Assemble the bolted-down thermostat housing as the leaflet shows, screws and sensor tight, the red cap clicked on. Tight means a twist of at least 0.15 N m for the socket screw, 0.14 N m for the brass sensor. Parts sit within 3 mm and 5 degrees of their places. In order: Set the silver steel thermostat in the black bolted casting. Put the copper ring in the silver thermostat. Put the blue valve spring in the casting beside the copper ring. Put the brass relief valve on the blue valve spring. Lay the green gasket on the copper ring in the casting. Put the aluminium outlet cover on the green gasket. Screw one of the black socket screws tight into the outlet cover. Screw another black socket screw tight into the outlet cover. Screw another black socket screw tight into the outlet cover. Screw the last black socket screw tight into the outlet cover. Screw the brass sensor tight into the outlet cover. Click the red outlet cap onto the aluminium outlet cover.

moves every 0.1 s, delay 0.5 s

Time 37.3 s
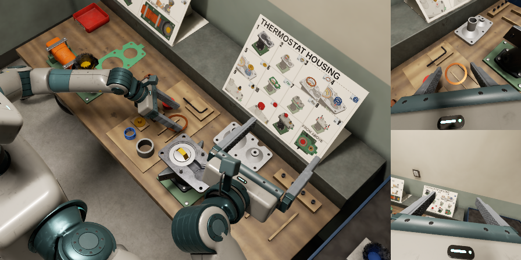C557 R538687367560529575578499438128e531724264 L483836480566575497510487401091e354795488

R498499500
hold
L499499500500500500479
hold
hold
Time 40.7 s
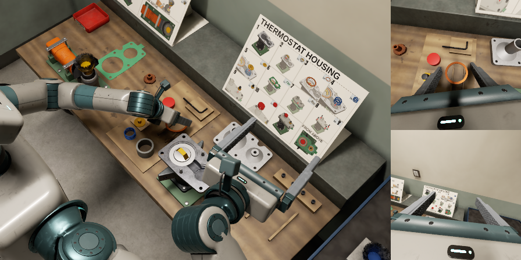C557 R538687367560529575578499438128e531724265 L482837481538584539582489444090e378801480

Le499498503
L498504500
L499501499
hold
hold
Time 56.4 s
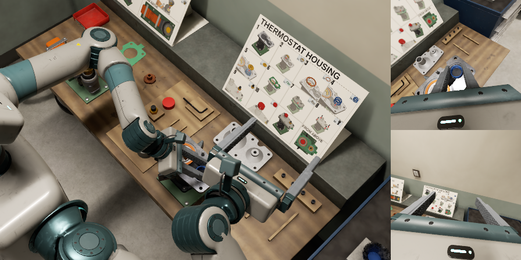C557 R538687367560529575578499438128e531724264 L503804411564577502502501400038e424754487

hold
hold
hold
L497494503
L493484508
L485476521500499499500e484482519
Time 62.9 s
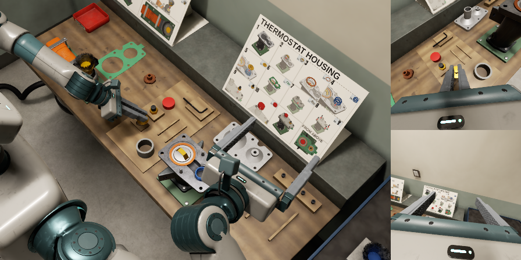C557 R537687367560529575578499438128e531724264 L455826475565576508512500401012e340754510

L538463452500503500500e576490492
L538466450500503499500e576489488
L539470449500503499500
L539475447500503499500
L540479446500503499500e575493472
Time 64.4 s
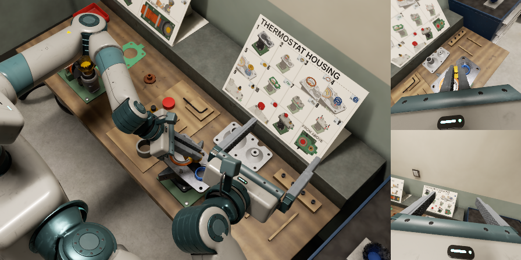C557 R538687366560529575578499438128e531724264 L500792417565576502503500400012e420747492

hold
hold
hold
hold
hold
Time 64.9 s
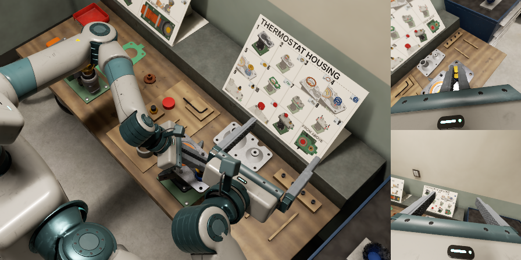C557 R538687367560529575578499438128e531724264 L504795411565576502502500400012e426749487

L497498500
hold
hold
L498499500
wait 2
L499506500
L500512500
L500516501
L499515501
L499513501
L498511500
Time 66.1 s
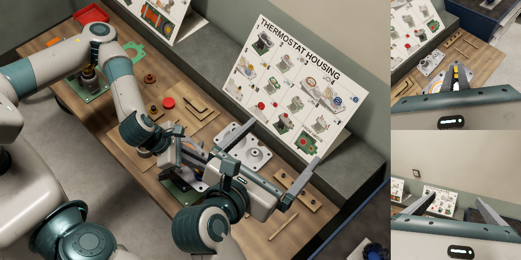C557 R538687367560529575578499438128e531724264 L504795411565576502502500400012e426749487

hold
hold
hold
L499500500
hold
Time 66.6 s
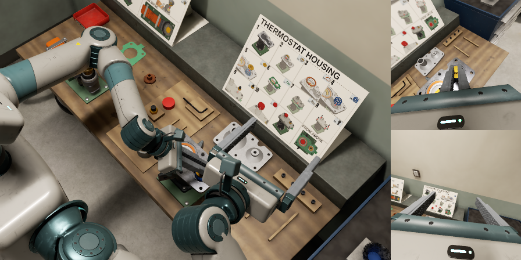C557 R538687367560529575578499438128e531724264 L504801411565576502502500400012e425753487

hold
L499500500500500500514
hold
hold
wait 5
L496492502
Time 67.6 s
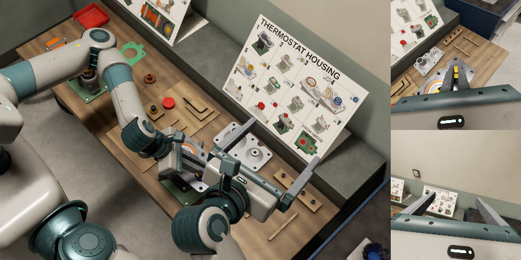C557 R538687367560529575578499438128e531724264 L504802411565576502502500400012e424755487

L494481507e497485508
L488475520e486479518
L478477537e468478530
L469486552500500500504e448484539
Re502503503 L464495561e434490542
L462503564500499500512e428491540
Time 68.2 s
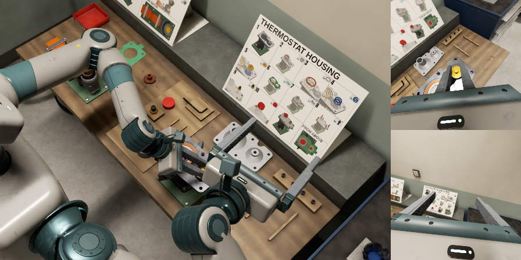C557 R538687367560529575578499438128e531724264 L504802411565576502502500400026e424754487

L461508564500498502500
L461512564500496504512
L461514565500493507500e437489522
L460516565499490510513e443487518
L460517566498488512500e449484514
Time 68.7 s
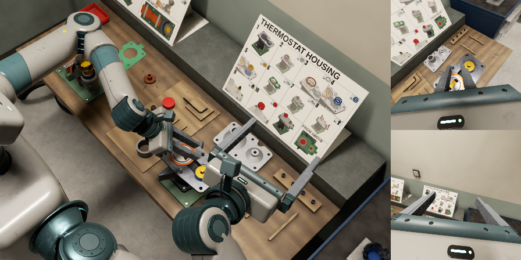C557 R538687367560529575578499438128e531724264 L496795426565576502502500400030e411748498

L459519565498486513512e453487511
L459519565497486514500e457488508
L459520564497485514513e461490506
L459520564496485514500e464491504
L459521564496485514512e467491503
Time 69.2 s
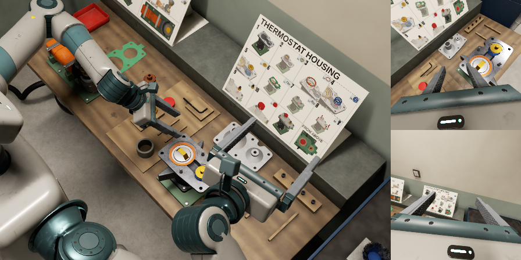C557 R538687367560529575578499438128e531724264 L482800451560579506509500400067e384744510

L458521563495484514500e470491502
L458522563494484514513
L459522562493485514500
L459522561493485514508
L460522561493485513500
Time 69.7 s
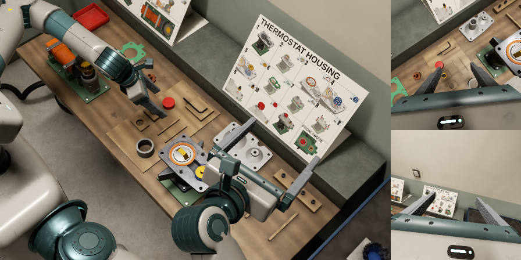C557 R538687367560529575578499438128e531724264 L466809480541590513529500404103e364739515

L460522560493485512500
L460523560493486511500e491502499
L461523560493487510500e496503499
L461523560493488510500e502502500
L462523560494490508500
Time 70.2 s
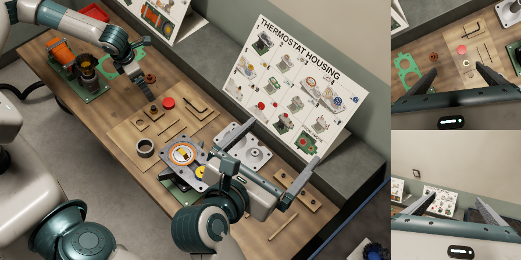C557 R537687367560529575578499438128e531724264 L452817503522597511547499412125e355737515

L463524560496493505500
L466524557
L469524552500498501500
L474521542
L481518531
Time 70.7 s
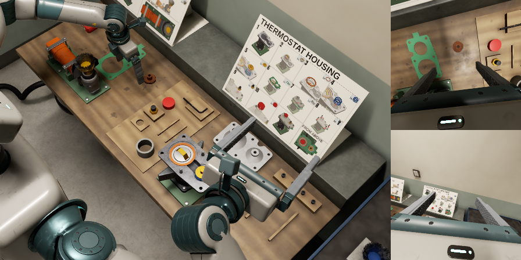C557 R537687367560529575578499438128e531724264 L437827527505600504563499422125e352738515

L488513519
hold
hold
hold
hold
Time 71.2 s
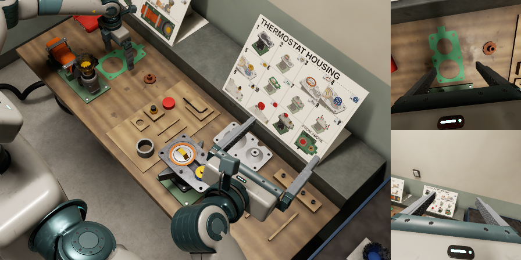C557 R537687367560529575578499438128e531724264 L424837551500600499568499426125e352743514

hold
hold
hold
hold
hold
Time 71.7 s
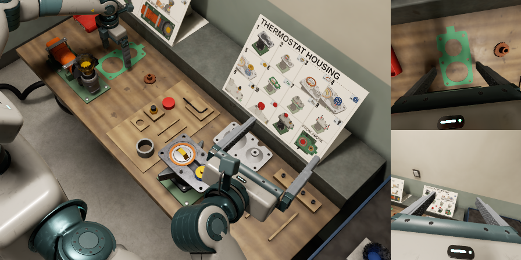C557 R537687367560529575578499438128e531724264 L422840555500600500568500426125e352744514

L500499499
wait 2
L499506499
L498513498
L498517498
L498516498
L499513499500500500500
L499510499
L499506499
hold
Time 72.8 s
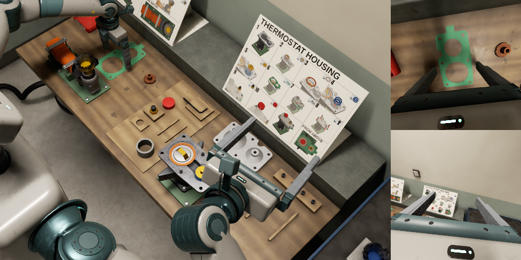C557 R537687367560529575578499438128e531724264 L422842554500600500568500426125e353745514

hold
L499501499500500500479
hold
hold
hold
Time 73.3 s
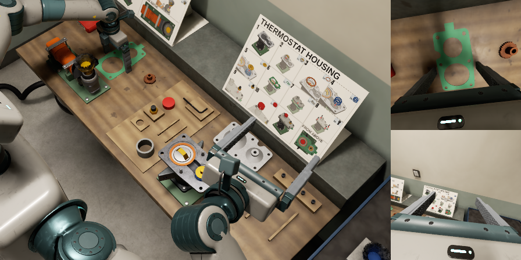C557 R537687367560529575578499438128e531724264 L422847554500600500568500426125e354747513

hold
hold
L499498499
L499495499
L499494499
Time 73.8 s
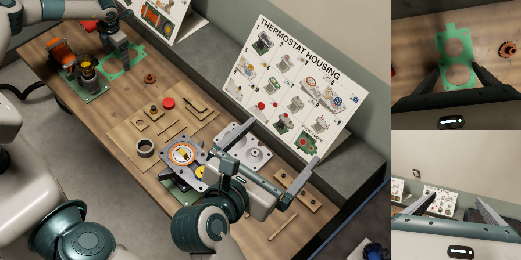C557 R537687367560529575578499438128e531724264 L422847554501600500568499426104e354747513

L500495500501500500521
L501497498
L502499497
L502501497500499501500
L501503498
L500505499
L500505499500500500500
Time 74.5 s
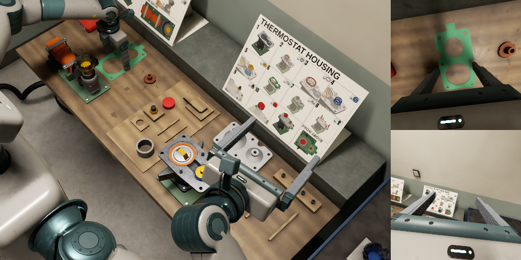C557 R537687367560529575578499438128e531724264 L422845554500600500568500426104e353747513

hold
L499502499
hold
hold
L499502499500500500483
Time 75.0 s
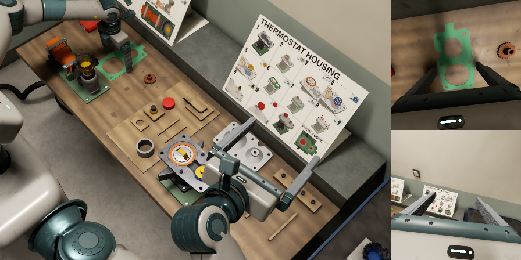C557 R537687367560529575578499438128e531724264 L423847553499600500568501427125e355747513

hold
hold
hold
hold
L499502499500501500494
hold
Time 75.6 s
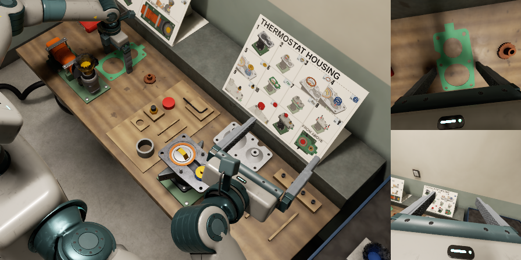C557 R537687367560529575578499438128e531724264 L423847553500600500568500427113e354747513

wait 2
L504490495
L511479489
L524467479500504500500
L534462468500509500500
L543463459500515500500e522483504
L547466454500519500500
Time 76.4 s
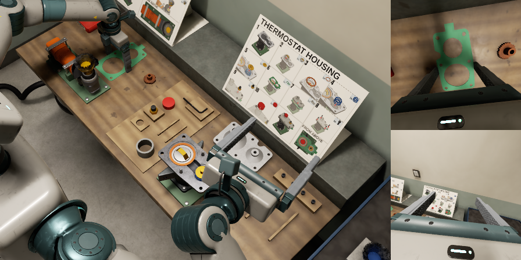C557 R537687367560529575578499438128e531724264 L423847553500600500568500426112e354747513

L548468451500522500500
L547470450500524500500
L546472448499525500500
L546472447499526500500
L545474446499527500500
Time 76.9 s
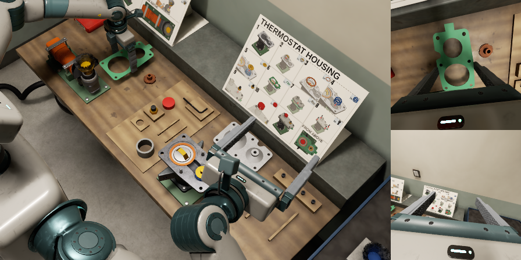C557 R537687367560529575578499438128e531724264 L434835543500600501560500420112e359741514

L545474445500528500500
L545475444500528500500
L544476443500528500500e547489492
L543476443499528500500e549488490
L541476442499529500500
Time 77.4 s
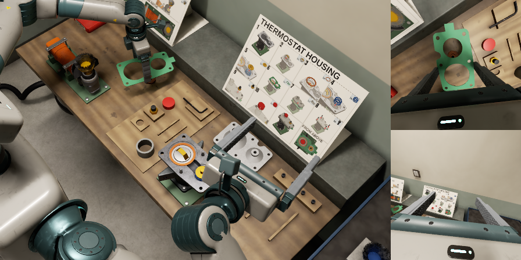C557 R537687367560529575578499438128e531724264 L451825525500600501534501406112e368738514

L540477441499529500500
L539477440500528500500
L538478439500527500500
L538479439500527500500
L537479438499526499500
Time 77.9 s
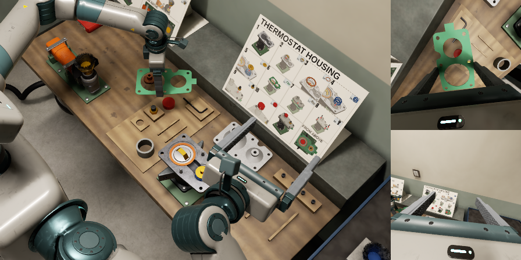C557 R538687367560529575578499438128e531724264 L469815503500600501496501400112e385734512

L536480438499526499500
L534481436499524499500
L532481435500523500500
L531482434500519500500
L530482435500514500500
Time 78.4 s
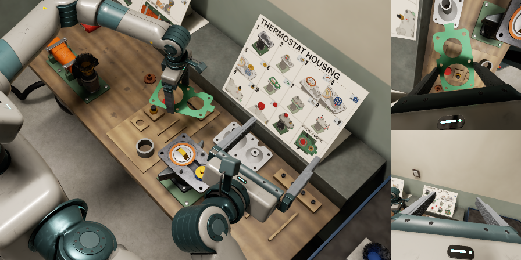C557 R538687367560529575578499438128e531724264 L484807479500600501458500409112e404730505

L526485439500509499500e544490465
L521488445
L515493457
L510496468
L505498481
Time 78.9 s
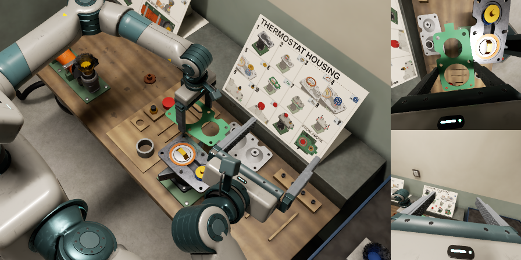C557 R538687367560529575578499438128e531724264 L499799451500600500429500429112e427726491

L501499490499500500500
hold
hold
hold
hold
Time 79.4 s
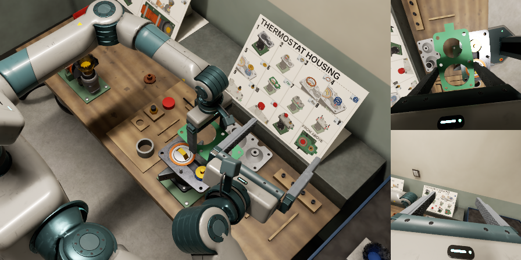C557 R538687366560529575578499438128e532724265 L506795433500600501425501433112e436723481

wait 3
L498499501
hold
hold
L498499500
hold
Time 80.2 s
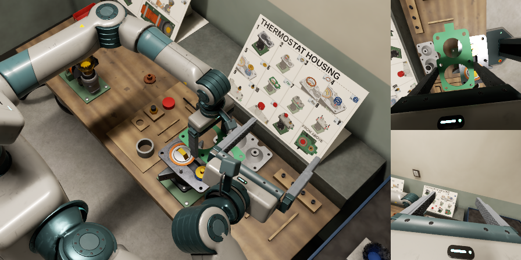C557 R538687367560529575578499438128e532724265 L507795430500600500425500433112e438724480

hold
L489502495
L479506490
L469509485
L464511483
L464511483
L467512484500500501500
L476512489
L486513493
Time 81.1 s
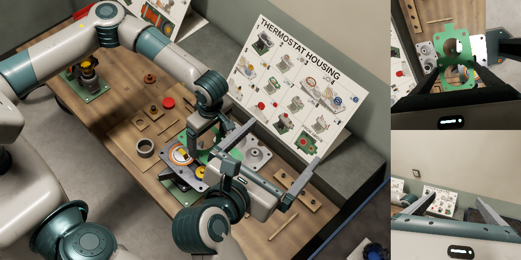C557 R538687367560529575578499438128e532724265 L504797428500600500425500433112e436725482

L493512497
L497512499
L498511499
L498510500
hold
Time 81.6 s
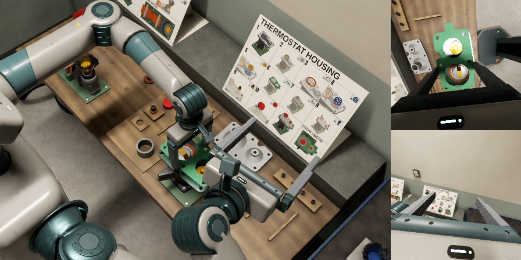C557 R538687367560529575578499438128e532724265 L492801423500600500426500433112e433727485

L499503500
hold
hold
hold
L498500500500500500512
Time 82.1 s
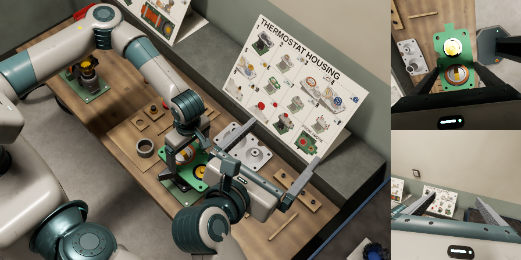C557 R538687367560529575578499438128e532724265 L491806422499600500426500433112e433730484

hold
hold
hold
L499492501
L499480504
L505472514500500500491
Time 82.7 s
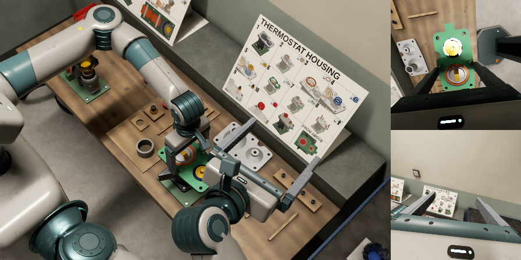C557 R538687367560529575578499438128e532724265 L491807422500600500426500433124e433731484

L514472530
L525481544499498499479
L534495552498493497500
L540508552495485493480
L545517549492474488500
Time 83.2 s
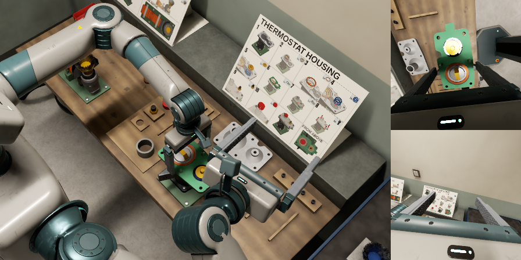C557 R538687367560529575578499438128e532724265 L491804423500600500426500433121e433730485

L548523545490465483481
L549526543489459479500
L548530539491457477500
L547532538493457475500
L543535534496459476500
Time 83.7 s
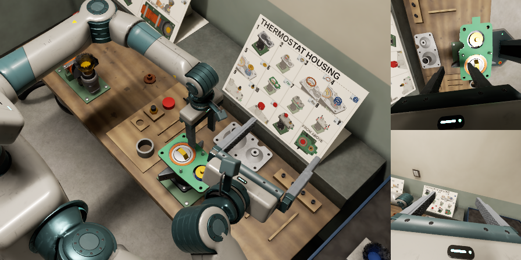C557 R538687367560529575578499438128e532724265 L503800440503600497432500427074e430727488

L536536529498463478500
L527534521500470481500
L517528513501478486500
L509520506501486490500
hold
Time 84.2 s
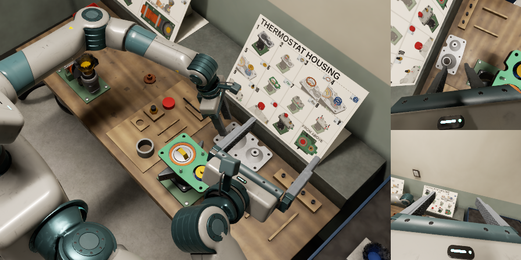C557 R538687367560529575578499438128e531724265 L525813457536593495486501401055e422743493

hold
hold
hold
hold
L501507499
